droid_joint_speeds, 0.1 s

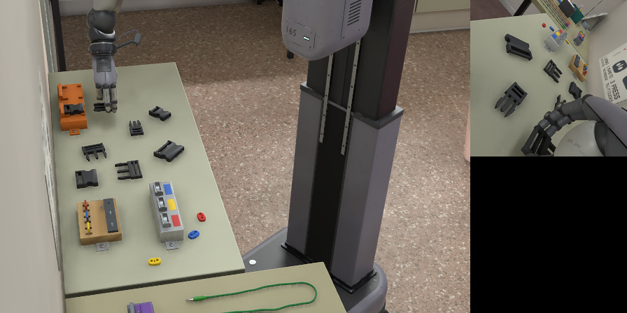R joints 138 47 -20 101 -141 34 45, 406 -334 48, 0 1 -100, 62 79 1, 29, tips 12 17 104, 20 59 105, 6 59 105, -8 36 47. Torso joints 807. Base. Camera 1320 966 1058, -58 -56 -59, -71 70 3

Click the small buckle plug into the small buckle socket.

[-0.22, -0.15, -0.03, -0.21, 0.15, 0.28, -0.13, 0.82, 0.000, 0.000, 0.000, 0.000, 0.000, 0.000, 0.000, 0.000, 0.000, 0.000, 0.000, 0.000, 0.000, 0.000, 0.000, 0.00]
